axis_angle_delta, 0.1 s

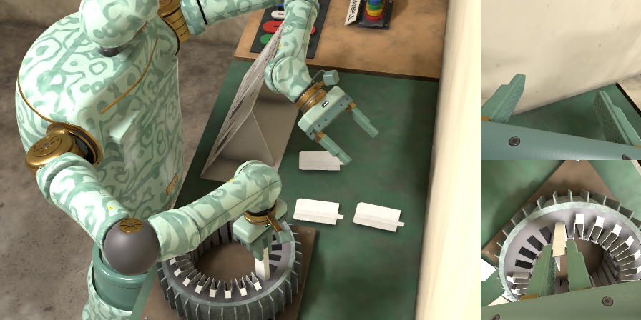R 441 -155 184, 1 0 -100, -38 -92 0, 14. L 576 66 326, 85 -29 -45, -36 -93 -9, 82. Base. Camera 824 -1023 1448, -30 63 -72, 93 37 -6

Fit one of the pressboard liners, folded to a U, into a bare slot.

right position: -0.1 0.0 -0.6; rotation: -0.36 -0.93 -0.13 0.2; gripper: 1.1
left position: 0.0 0.0 0.0
base: 0.0 0.0 0.0
